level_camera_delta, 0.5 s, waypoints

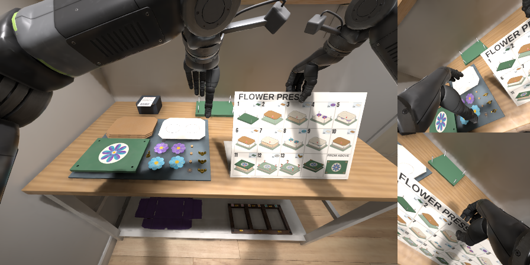R 318 189 405, 2 98 -21, -8 21 98, 32, tips 15 24 124, 21 70 125, 4 70 125, -12 71 122, -28 73 109. L 21 166 327, 0 100 0, 0 0 -100, 96, tips 15 12 123, 21 -106 124, 4 -106 125, -13 -107 122, -28 -104 102. Base. Head 0 30. Camera 441, 0 64 77, 100 0 0

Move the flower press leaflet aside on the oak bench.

R500500500500500500488t500506500i500493500m500492500r500491500l500491500 L500500500 B500500500
